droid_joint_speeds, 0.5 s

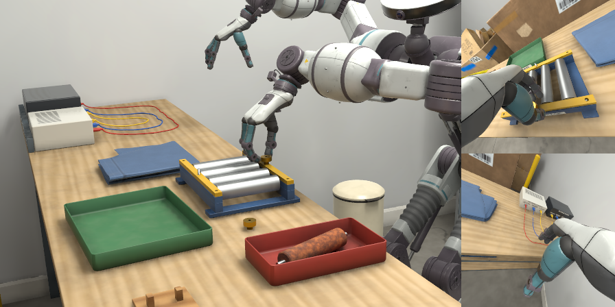R joints 98 135 -47 128 92 -69 51, 362 -652 235, 0 0 -100, 71 -70 -1, 119, tips 21 -14 152, 30 130 154, 6 130 155. L joints 134 22 -89 111 61 -90 88, 710 -101 90, 1 1 -100, -100 1 -1, 29, tips 21 -34 153, 34 -82 155, 9 -85 155. Torso joints 289. Base. Camera 1781 1117 575, -60 -75 -29, -77 63 -4

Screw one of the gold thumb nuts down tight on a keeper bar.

[0.00, -0.01, -0.03, -0.01, -0.01, 0.01, -0.01, 0.00, 0.000, 0.000, 0.000, 0.000, 0.000, 0.000, 0.000, 0.000, 0.000, -0.01, 0.10, 0.00, 0.13, 0.00, -0.02, 0.01, 0.76, 0.000, 0.000, 0.000, 0.001, -0.003, 0.000, 0.000, 0.000, 0.001, 0.003, -0.001, 0.000, 0.002]
